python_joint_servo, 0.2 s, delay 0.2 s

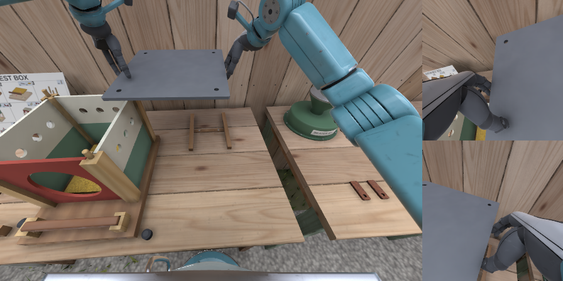R joints 89 16 -50 71 54 -82 59, 649 -55 327, 1 45 -89, 99 -11 -4, 61, tips 9 11 124, 21 86 125, 6 87 125. L joints 129 29 -117 61 102 -87 70, 603 274 337, -20 -23 -95, -70 -64 31, 66, tips 15 -6 124, 24 -87 125, 7 -88 125. Torso joints 328. Base. Head 0 48. Camera 141 -2 532, 67 0 -74, 0 -100 0
right.servo_j([1.555, 0.271, -0.877, 1.243, 0.947, -1.434, 1.034])
right.gripper.move(0.061)
right.move_thumb(0.009, 0.011, 0.124)
right.move_index(0.021, 0.086, 0.125)
right.move_middle(0.006, 0.087, 0.125)
left.servo_j([2.248, 0.513, -2.046, 1.073, 1.776, -1.510, 1.220])
left.gripper.move(0.066)
left.move_thumb(0.015, -0.006, 0.124)
left.move_index(0.024, -0.087, 0.125)
left.move_middle(0.007, -0.088, 0.125)
torso.move(0.328)
base.move(0.000, 0.000, 0.000)
head.move(0.000, 0.838)

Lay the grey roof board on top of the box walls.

right.servo_j([1.557, 0.263, -0.879, 1.253, 0.948, -1.433, 1.042])
right.gripper.move(0.064)
right.move_thumb(0.015, 0.008, 0.124)
right.move_index(0.024, 0.086, 0.125)
right.move_middle(0.006, 0.086, 0.125)
left.servo_j([2.253, 0.519, -2.039, 1.092, 1.780, -1.499, 1.215])
left.gripper.move(0.052)
left.move_index(0.026, -0.077, 0.126)
left.move_middle(0.007, -0.088, 0.126)
base.move(-0.057, 0.077, 0.019)
